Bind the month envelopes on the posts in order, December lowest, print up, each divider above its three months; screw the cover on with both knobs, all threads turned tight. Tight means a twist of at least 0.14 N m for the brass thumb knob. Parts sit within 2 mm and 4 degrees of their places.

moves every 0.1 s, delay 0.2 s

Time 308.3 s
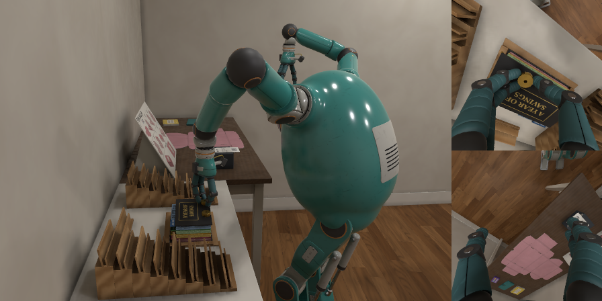C516 R572551715501600500437501423126t500425646i512574647m488574647e641521715 L485624532500600500559500420018t500518645i512482647m488483646e512516483

L501499500500466500500t500503500i500497500m500497500
L500500500500456500500t500504500i500496500m500496500
L500500501500451499500t500504500i500495500m500496500e501503499
L500500501501449500500t500503500i500497500
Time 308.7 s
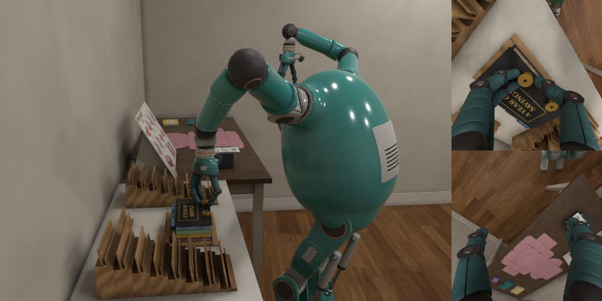C516 R572551715501600500437501423126t500425646i512574647m488574647e641521715 L485623532500600500585500447024t500521645i512480647m488480646e513516482

L500500501501448500500t500502500
L500499501500448500500e499502498
L500500501500448500500
L499501501500448500500
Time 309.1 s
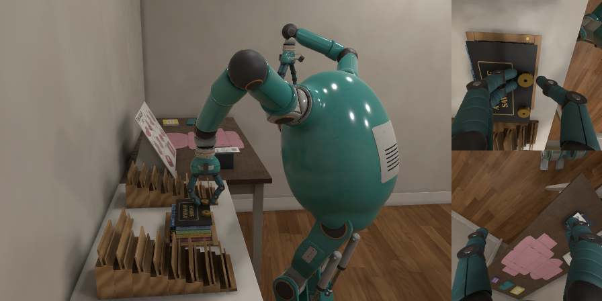C516 R572551715501600500437501423126t500425646i512574647m488574647e641521715 L485623533500600500598500521031t500524645i512476647m488476646e513517482

L499501500500448499500e500503499
L499500500501448500500
L499500500501448500500
L500499500500448500500e500503498
